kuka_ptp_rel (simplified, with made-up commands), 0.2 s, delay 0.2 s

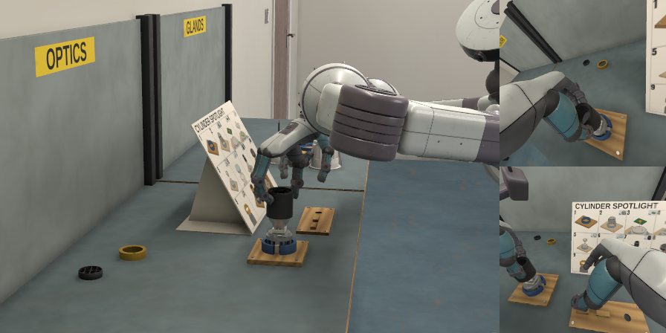R joints 110 43 -68 134 51 -76 99, 623 52 143, 0 54 -84, 100 1 1, 48, tips 21 11 153, 21 104 155, 8 55 93. L joints 144 57 -99 132 69 -108 118, 626 254 144, 1 1 -100, -66 -75 -1, 51, tips 22 -19 153, 34 -90 154, 9 -91 154. Torso joints 279. Base. Camera 149 1928 600, 30 -93 -22, -95 -31 1

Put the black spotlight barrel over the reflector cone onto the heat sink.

R: GRIP(48.1)
L: PTP_REL {A1 -1.49, A2 0.01, A3 -0.49, A4 0.29, A5 -1.57, A6 0.51, A7 0.72}
L: GRIP(35.9)
